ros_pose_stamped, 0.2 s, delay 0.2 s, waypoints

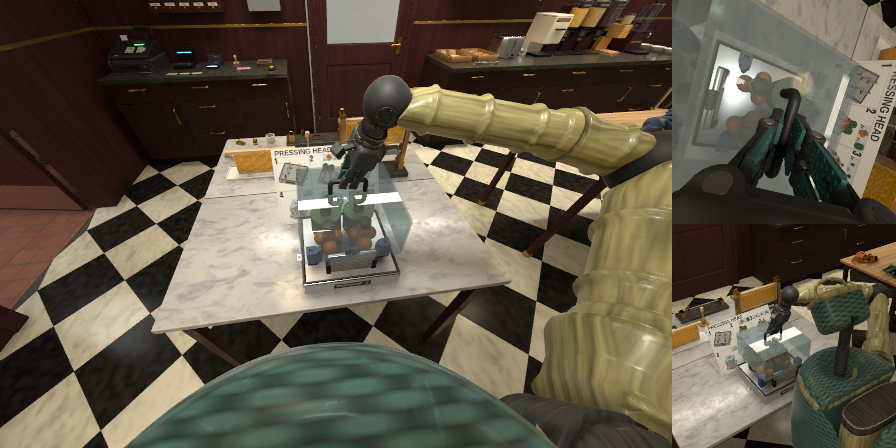R 627 -90 330, 29 23 -93, 95 4 31, 13. Base. Camera 130 -9 692, 68 -7 -73, -10 -100 0
pose: {position: {x: 0.6274, y: -0.0904, z: 0.3297}, orientation: {x: 0.667, y: 0.721, z: 0.186, w: 0.029}}
gripper: {position: 0.0131}
base: {forward: 0.0000, left: 0.0000, turn_left: 0.000}

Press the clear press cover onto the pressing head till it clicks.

pose: {position: {x: 0.6274, y: -0.0904, z: 0.2697}, orientation: {x: 0.666, y: 0.722, z: 0.185, w: 0.029}}
gripper: {position: 0.0003}
